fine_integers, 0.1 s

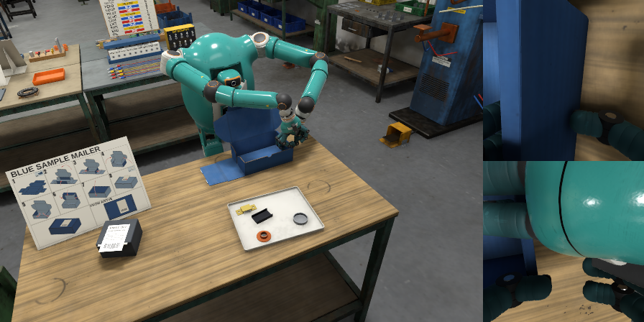R 536 143 903, 2 29 -96, 4 96 29, 23, tips 0 -17 123, 12 23 130, -12 23 130. L 467 117 842, -7 -45 -89, 1 89 -45, 10, tips 0 14 128, 12 -14 131, -12 -14 131. Base. Camera 1585 -542 1739, -75 29 -59, 41 91 -7
53624,14301,90320,677,30937,4561,2325,0,-1748,12280,1151,2284,13007,-1152,2289,13047,46726,11679,84210,-379,-29896,7053,1048,0,1352,12808,1151,-1443,13089,-1151,-1368,13073,0,0,0

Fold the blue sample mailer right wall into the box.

53620,14390,88936,660,30972,4777,3495,0,-2948,13380,1151,2295,12990,-1151,2240,13101,46909,11467,84428,-426,-29899,7116,0,0,927,12579,1152,-1375,13068,-1152,-1269,12990,3,0,2
